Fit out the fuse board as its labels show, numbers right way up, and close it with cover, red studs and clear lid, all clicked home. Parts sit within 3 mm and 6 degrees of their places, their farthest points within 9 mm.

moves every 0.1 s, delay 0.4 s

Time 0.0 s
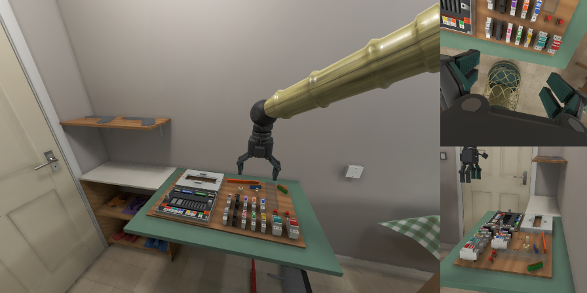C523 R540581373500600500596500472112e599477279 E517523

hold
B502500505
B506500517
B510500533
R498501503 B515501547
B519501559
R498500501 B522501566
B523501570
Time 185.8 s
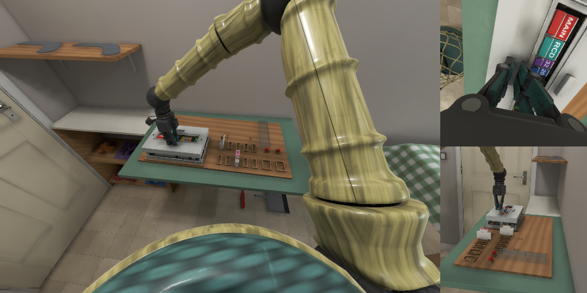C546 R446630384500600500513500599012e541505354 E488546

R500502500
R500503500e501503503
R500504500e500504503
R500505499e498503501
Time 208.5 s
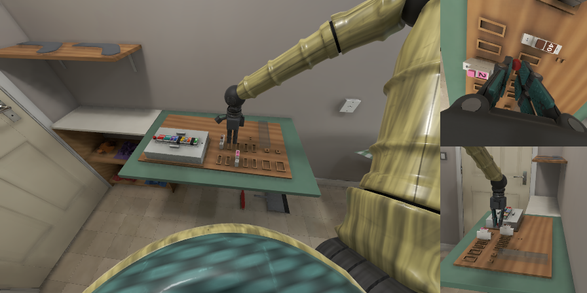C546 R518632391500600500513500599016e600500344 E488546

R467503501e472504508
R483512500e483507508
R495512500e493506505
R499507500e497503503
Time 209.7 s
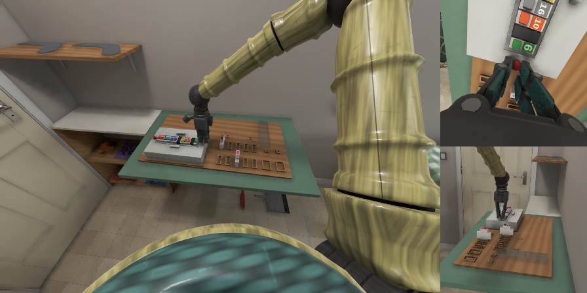C546 R484632391500600500513500599016e572502353 E488546

R500501503501500502500
R500501502
R500502500500500501500
R500503500
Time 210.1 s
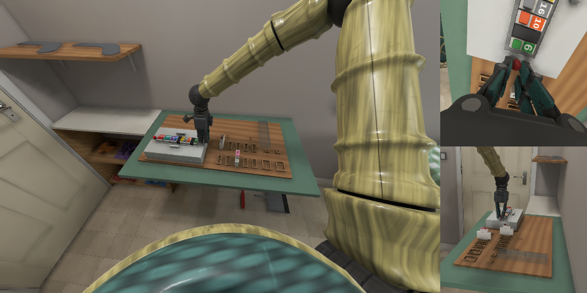C546 R484632391500600500513500599016e572502353 E488546

R500503500
R500504500
R500506500
R500508500
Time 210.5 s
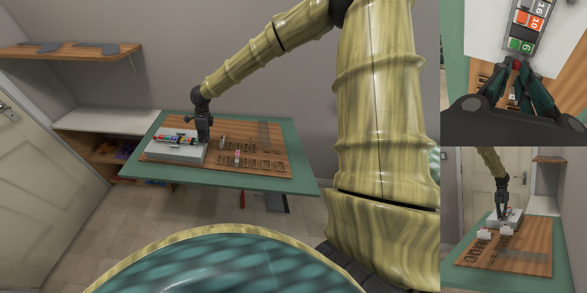C546 R484633392498600500513500599016e573502353 E488546

R500508500
hold
hold
hold
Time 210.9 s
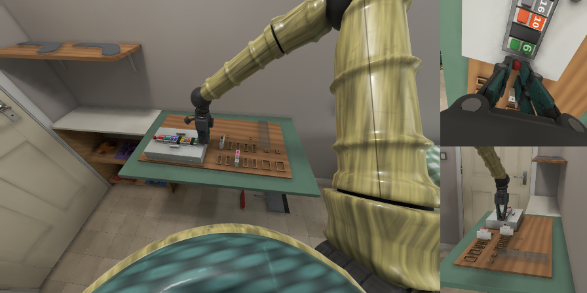C546 R484634392497600500513500599016e573503354 E488546

hold
R499505500
R499509500
R499513500e497507506
R499516501
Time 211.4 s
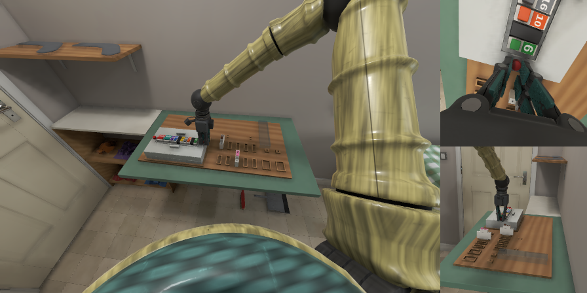C546 R485636392497600500513500599016e572504354 E488546

R499516501
hold
hold
R498510501
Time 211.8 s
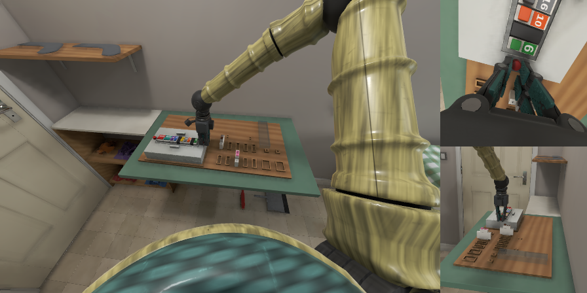C546 R484637393496600501513499599016e572505356 E488546

R498504501
R498501501
R499499501
hold
hold
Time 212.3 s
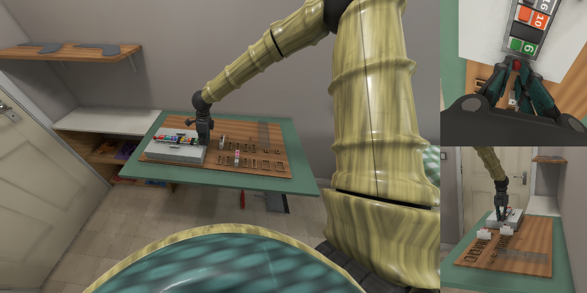C546 R484637393496600501513499599016e573505356 E488546

R499499501500500500510
R499499501500500500509
hold
hold
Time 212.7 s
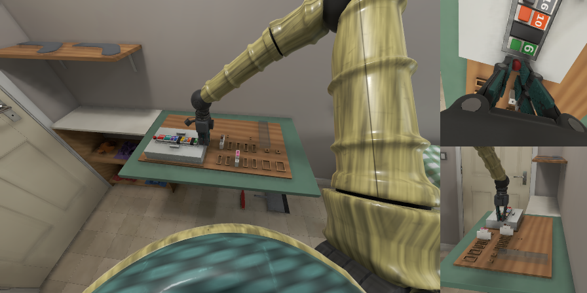C546 R485637392498600500513500599016e572504355 E488546

hold
hold
hold
hold
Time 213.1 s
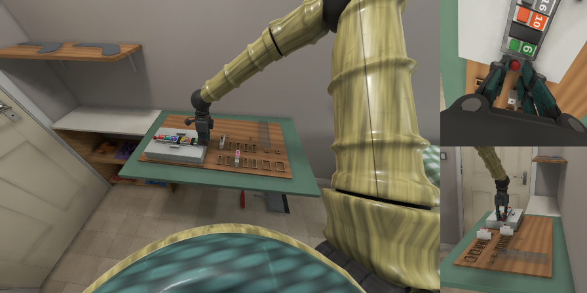C546 R484637392498600500513500599025e572504355 E488546

hold
R500500499
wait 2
R500500500
R500499500
R500494500
R501489501
R510489505500495500500
R521493510500489500500e527506499
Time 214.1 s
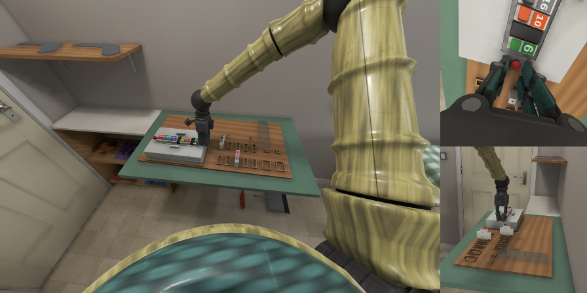C546 R485637392498600500513500599025e572504355 E488546

R531498514500485500500e536512501
R536502517500482500540e537515502
R537503518501481500540e538515501
R538503517501481499540e537516499
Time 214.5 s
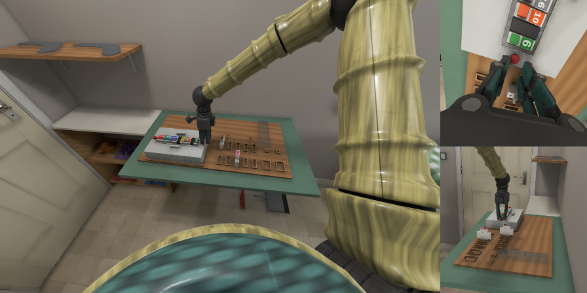C546 R488633394498600500508500600025e575503354 E488546

R538503517500481499525
R537503517500481499500
R537503518500481500500
R537503518500481500500e532517496
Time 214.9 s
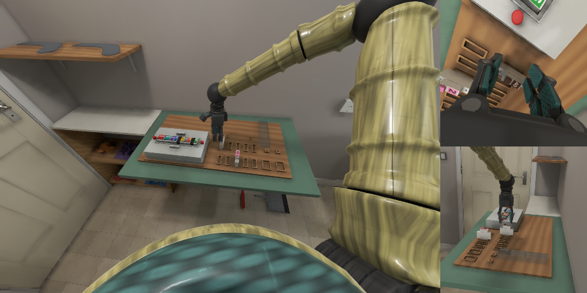C546 R503634401497600500481499598064e591509354 E488546

R538503518501481499500e531517495
R538503518501481499500e528516495
R537503518500481499500e526515494
R537502517500481499500e524515494
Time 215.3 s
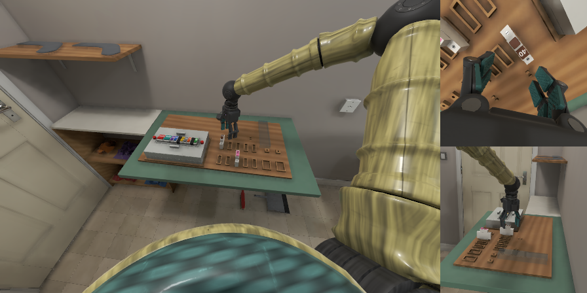C546 R519635409498600499454499589076e606516353 E488546

R537502517501481499500e524515493
R537503517501481500500
R537503518500481500500
R537503518500481499500
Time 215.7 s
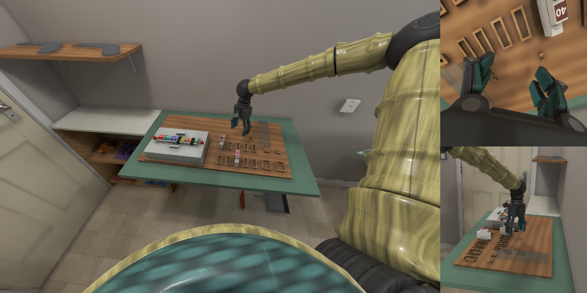C546 R535636417499600499430500572076e619523351 E488546

R537502518501481499500e517514494
R536502517501482499500e517515494
R535502516501482499500e515514495
R532503515500484499500
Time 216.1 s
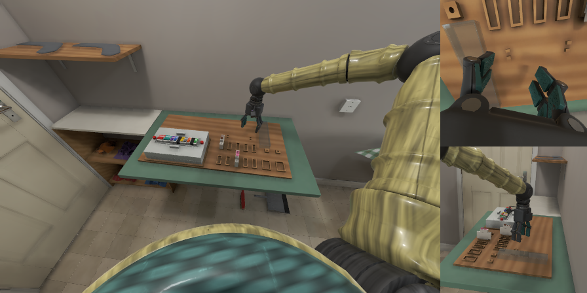C546 R552638425499600499413499549076e629530348 E488546

R524502511500488499500
R515501508501492500500
R507500504501496500500
R502501501
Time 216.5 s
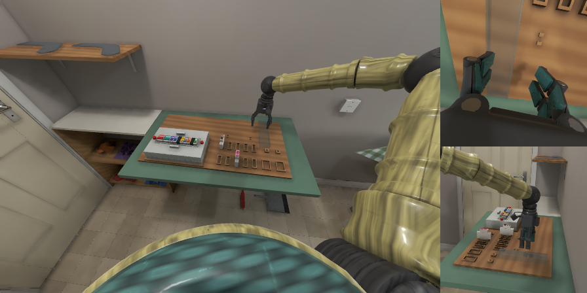C546 R567639432500600500403500524076e636536345 E488546

hold
hold
hold
hold
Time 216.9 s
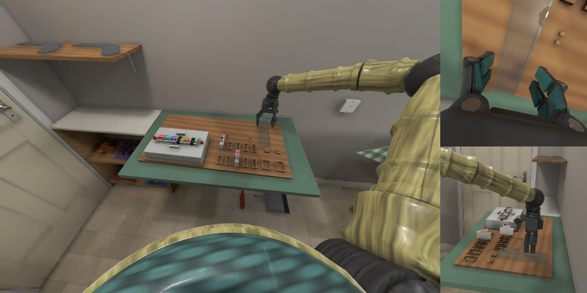C546 R573640436500600500401500513076e639538344 E488546

hold
R499499500
hold
hold
R499499499
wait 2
R500503500
R500507500
R500514499500499500500
R501518498
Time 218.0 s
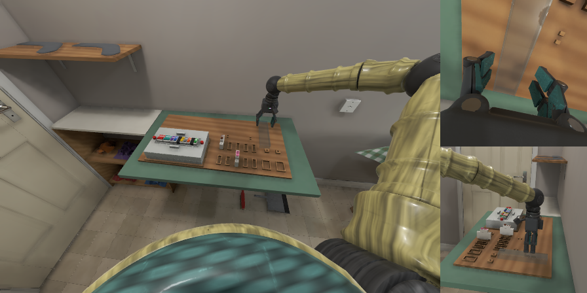C546 R573640435500600500401500514076e639538344 E488546

R501517498
R500513499
R499507500
Re500503501
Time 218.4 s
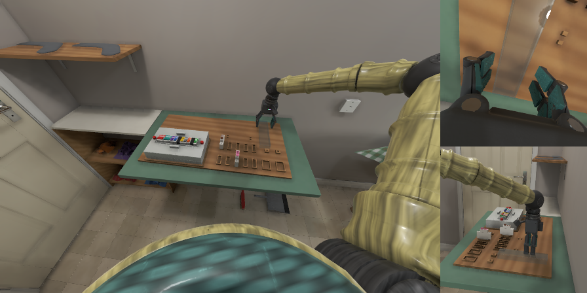C546 R573643435500600500401500513076e638539345 E488546

hold
hold
R499499499500500500460
R499499499500500500460
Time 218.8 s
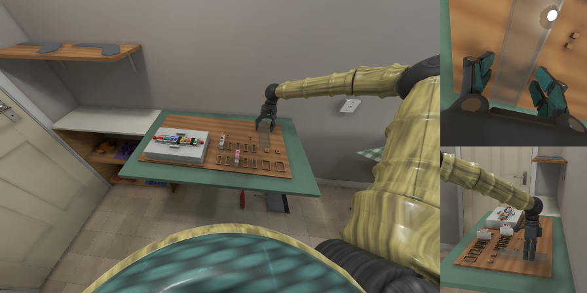C546 R574649435500600500401500513076e638541346 E488546

R500500500500500500460
R500500500500500500490
R500500500500500500490
R499500500500500500490
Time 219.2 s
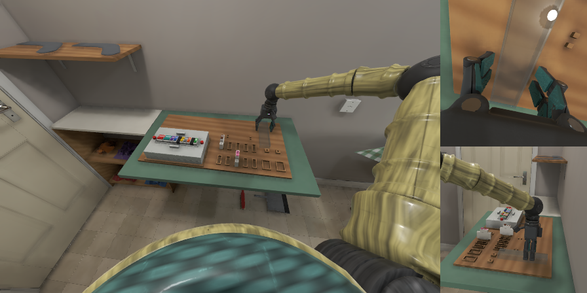C546 R574649435500600500401500513072e638541346 E488546

hold
hold
R500500499
hold
hold
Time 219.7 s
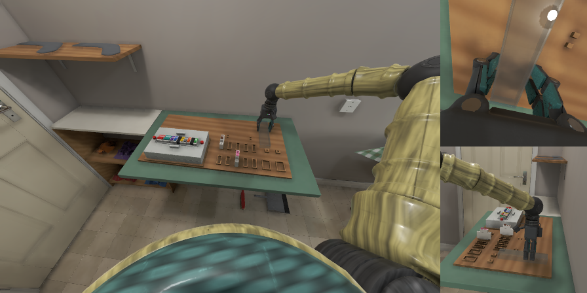C546 R574649435500600500401500513060e638541346 E488546

hold
R499494500
R499486500
R499473500e503492494
R498462499e504488492
R492456497500502499500e500484493
R483458494499504499500
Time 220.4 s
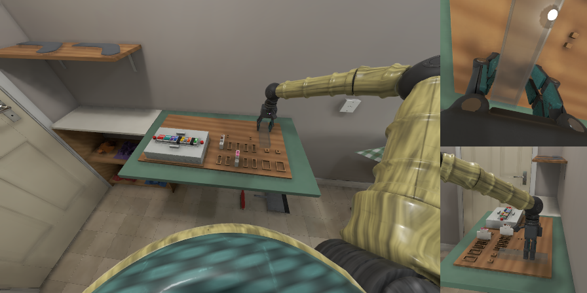C546 R574647435500600500401500513060e638541346 E488546

R472471491499510500500
R462483488500516500500
R456494486500518500500e478484509
R453498485500518500500e477487511
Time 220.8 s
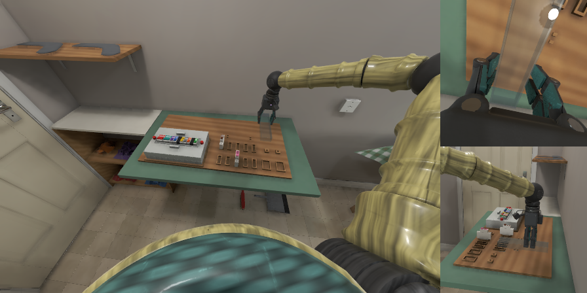C546 R571632434500600501401500515060e639536343 E488546

R451500484500518500500e474487512
R450500484500519500500e471485512
R451500484500519501500
R451499484500518501500
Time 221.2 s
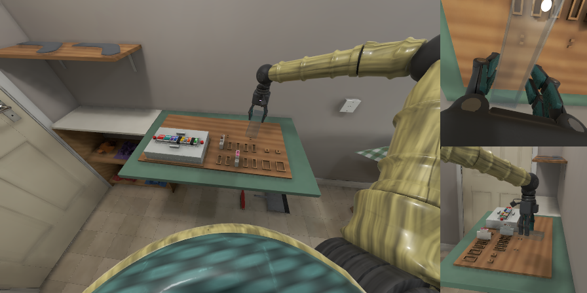C546 R555625429500600500407500537060e632528344 E488546

R451499484500518500500
R451499484499519500500e464487511
R451499484500519501500e465489510
R451500484500518501500e463488508
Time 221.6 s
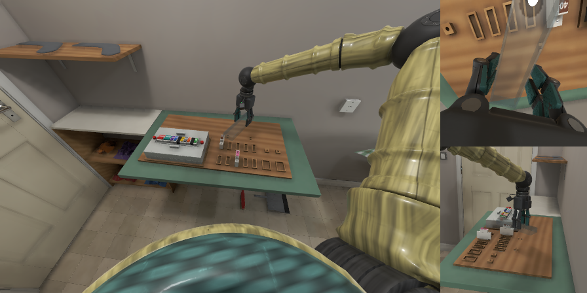C546 R534626422500600500421500561060e620522349 E488546

R452499484500518500500e460487507
R451499484500519500500e459488506
R451499484500519501500
R451500484500518501500
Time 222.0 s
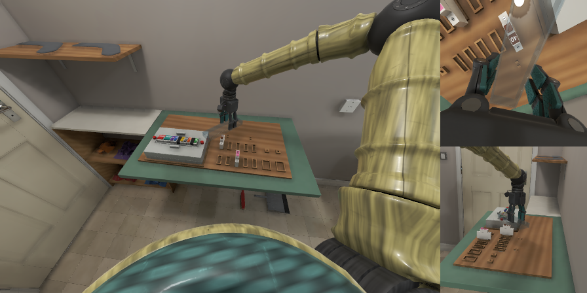C546 R513626415500600500441500581060e604515353 E488546

R452500484500518500500
R451500484500518500500e456491501
R452499484500518501500e457493500
R452499485500519501500e456493498
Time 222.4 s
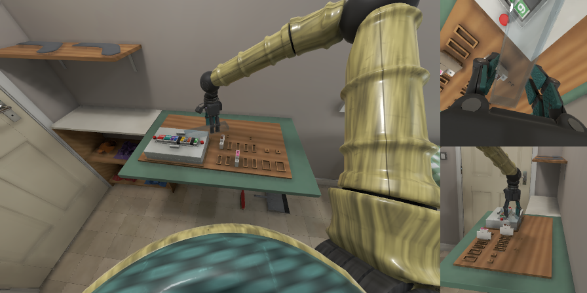C546 R492626408500600500466500594060e585509356 E488546

R454500486500518500500e456495496
R459502486500516500500e460497496
R473508491500510501500e474501499
R488514496500504501500e486505503
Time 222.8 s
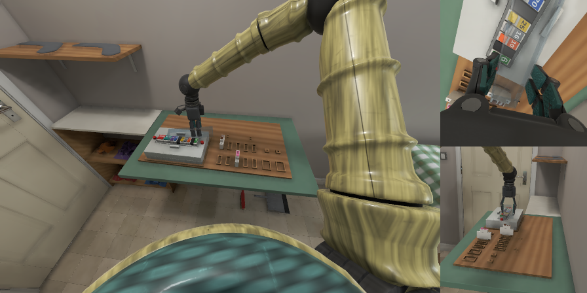C546 R471626401500600500493500600060e565505356 E488546

R498513499e495506504
R500507500e499503502
R500502500e500501501
R500501500501500500500e500501500
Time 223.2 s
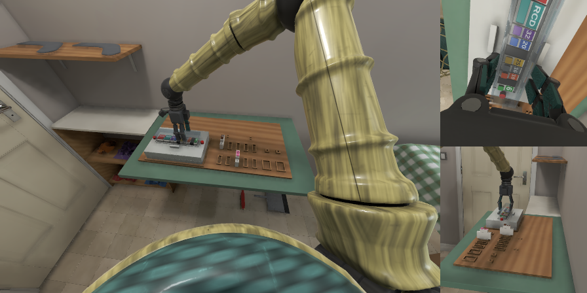C546 R457628396501600500513500599060e549504355 E488546

hold
hold
hold
hold
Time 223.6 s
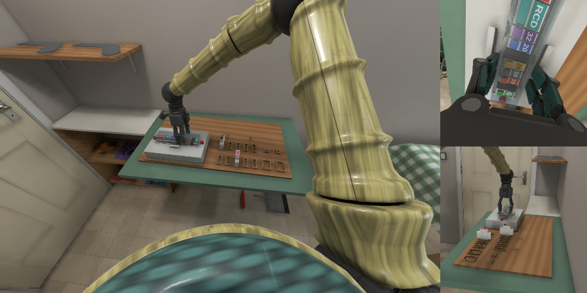C546 R457631396500600500513500599060e547506356 E488546

hold
hold
hold
R500500499
R501500499
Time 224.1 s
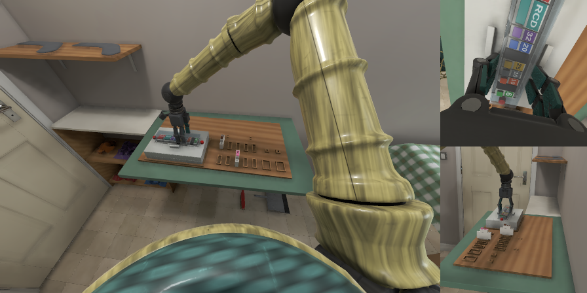C546 R457631396500600500513500599060e547506356 E488546

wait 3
R497500499502500500500
R496500499504500501500
R497501499504499500500
R499502499
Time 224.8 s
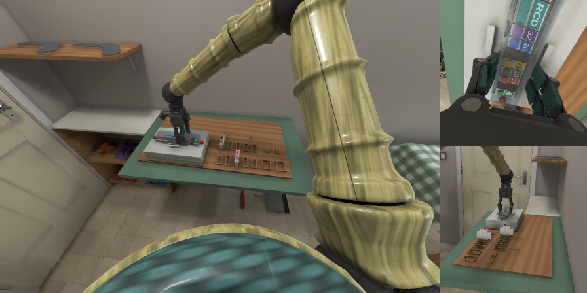C546 R457631396500600500513500599060e547505355 E488546

R500502500501500500500
R501501500
R501501499
R500501498500500499500
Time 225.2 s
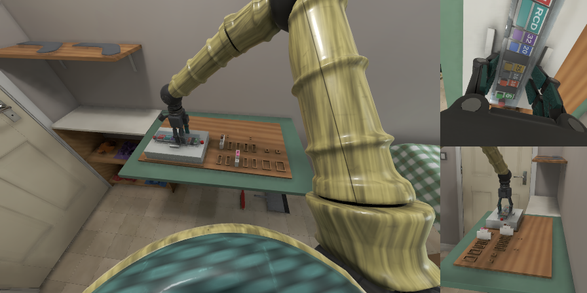C546 R456632396500600505512495599060e545504354 E488546

R500502499498500499500
R500503500497500500500
R500503501498500500500
R500502500499500500500
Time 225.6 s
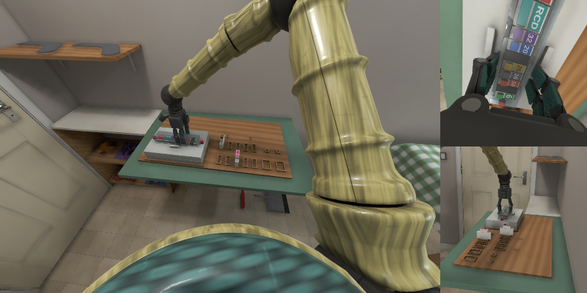C546 R456632395499600504513496599060e545504354 E488546

hold
R499501500500500500500
hold
R500501500
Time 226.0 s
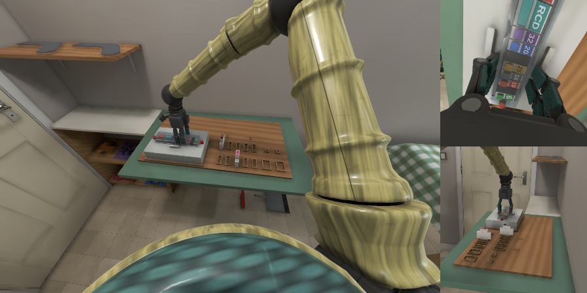C546 R456633395500600500513500599060e546506356 E488546

R500502500
R500505500
R500509500
R500513500
R500515500
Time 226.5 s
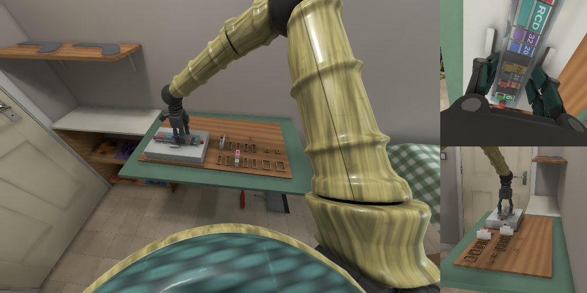C546 R456633396500600500513500599060e546506356 E488546

R500516500
hold
hold
R500510500
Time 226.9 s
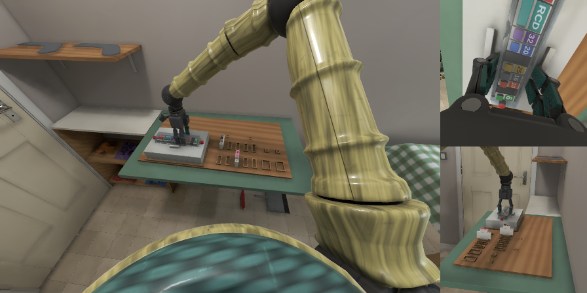C546 R456634396500600500513500599060e545507357 E488546

R500504500
R500501500
R500499500
hold
R499498500
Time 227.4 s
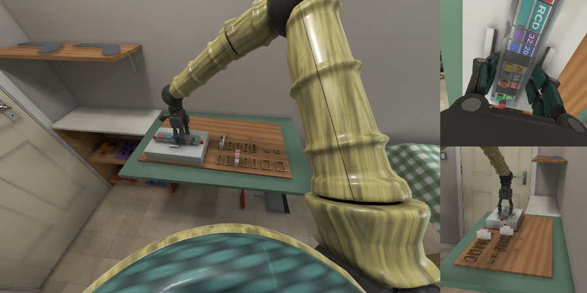C546 R456633396500600500513500599060e545507356 E488546

hold
hold
R500499500500500500510
R500499500500500500507
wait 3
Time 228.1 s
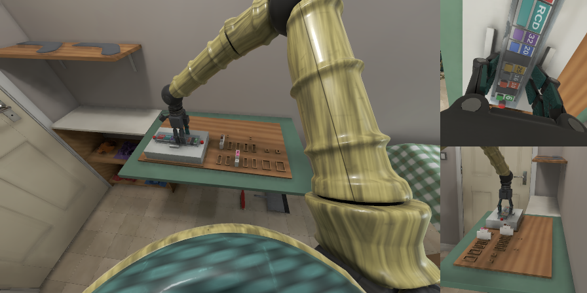C546 R456633396500600500513500599060e545506356 E488546

hold
R500495499
R500489499500500500524
R502480498e509492496
R505473496e514488493
R513467492e520481488
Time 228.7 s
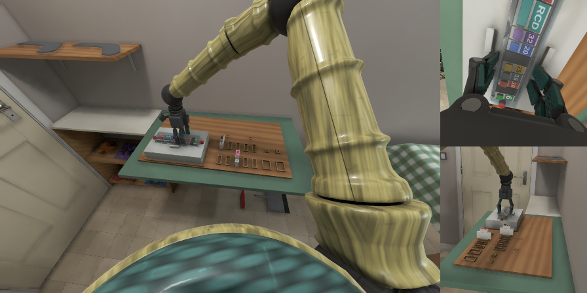C546 R456633396500600500513500599067e545506356 E488546

R520463488e526477484
R523462486e530476482
R524464485e530478481
R521469487e526482483
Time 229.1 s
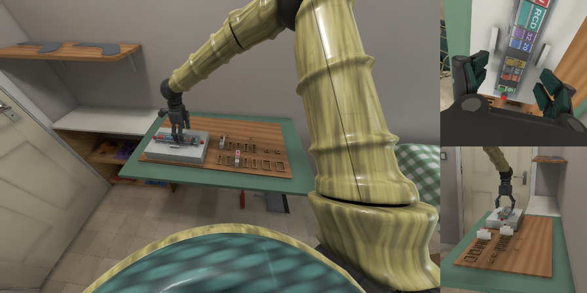C546 R457626395500600500513500599091e549502353 E488546

R517474489e522486486
R512481493e515491490
R507489496e508495494
R503495498e503499498
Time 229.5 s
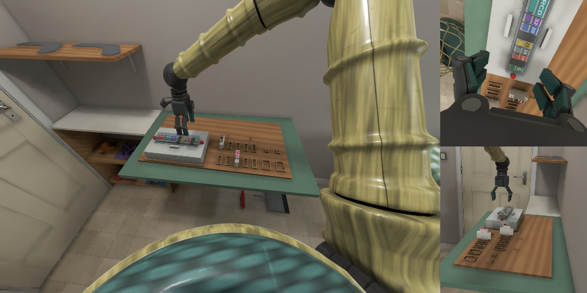C546 R465612390499600501513499599091e561492346 E488546

hold
hold
hold
hold
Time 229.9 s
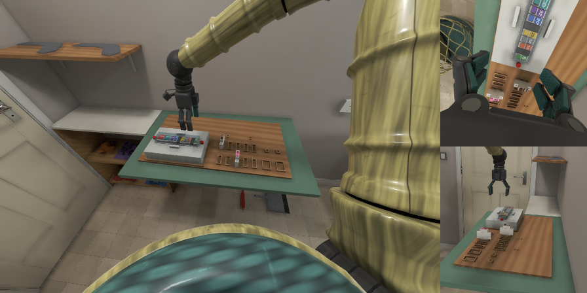C546 R472601386499600500513500599091e569488341 E488546

hold
hold
hold
hold
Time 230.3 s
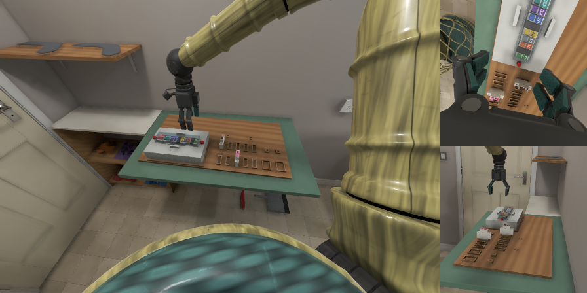C546 R472601386500600500513500599091e569488341 E488546

hold
hold
hold
hold
